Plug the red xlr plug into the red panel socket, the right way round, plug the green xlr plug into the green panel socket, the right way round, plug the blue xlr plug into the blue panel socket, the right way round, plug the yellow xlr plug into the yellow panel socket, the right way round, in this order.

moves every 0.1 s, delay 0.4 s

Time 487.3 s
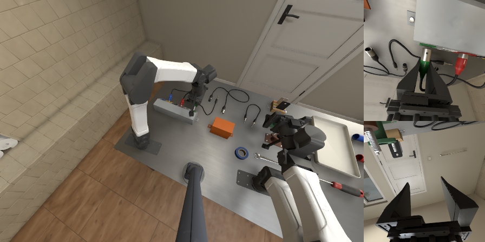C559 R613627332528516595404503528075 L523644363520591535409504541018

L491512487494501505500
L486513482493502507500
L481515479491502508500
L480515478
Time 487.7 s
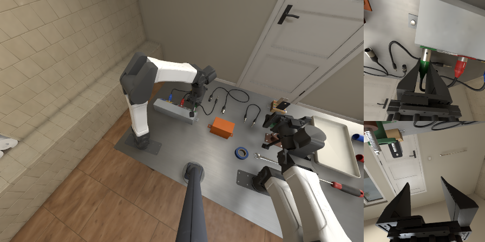C559 R613627332528516595404503528075 L523645362520592535409505540018

L480515478491501509500
L480515478
hold
hold
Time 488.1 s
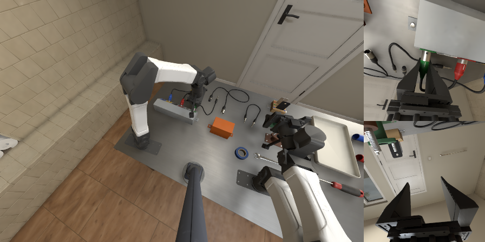C559 R613627332528516595404503528075 L523646361521592533409506541018

L474523466488504513500
L466530452486507518500
L453537437479506523500
L438544421469505528500
L426547408461505533500
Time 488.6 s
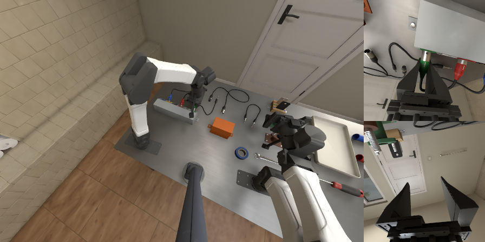C559 R613627332528516595404503528075 L523647360520592534409505542018

L417547400457505537500
L415545400457505538500
L419543406459504537500
L441534434471503527500
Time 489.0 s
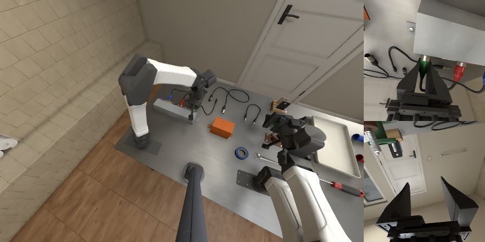C559 R613627332528516595404503528075 L522649357520592534410503543018

L468522465485502516500
L490504492498500506500
L508488512508498497500
L512482518509498494500
L514481518509498492500
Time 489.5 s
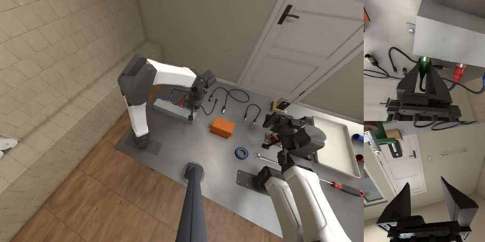C559 R613627332528516595404503528075 L523648358520591536410503543018

L510488509505499494500
L505496500501500497500
L503497500500501498500
L502497501
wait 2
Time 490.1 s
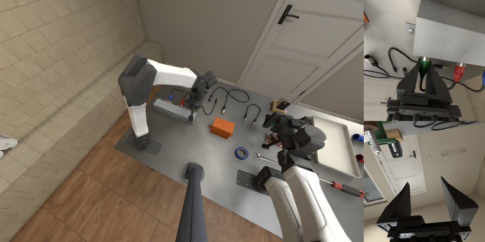C559 R613627332528516595404503528075 L523647360519590539409501542018

L502497501501500499515
hold
hold
L502497501500500499500
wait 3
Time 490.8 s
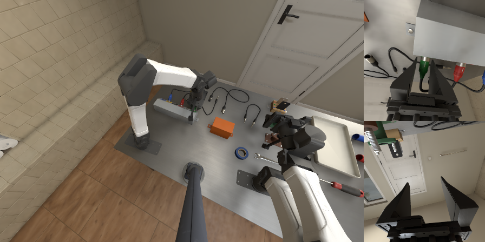C559 R613627332528516595404503528075 L523647360519590539409501542033

hold
L499492496
L497485491
L492479487
L486478487500500500500
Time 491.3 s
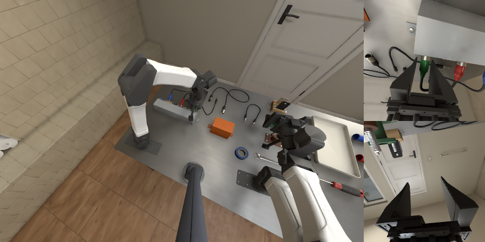C559 R613627332528516595404503528075 L523646360519590539409501542033

L477484498
L468493510
L458499519500501500500
L452500524
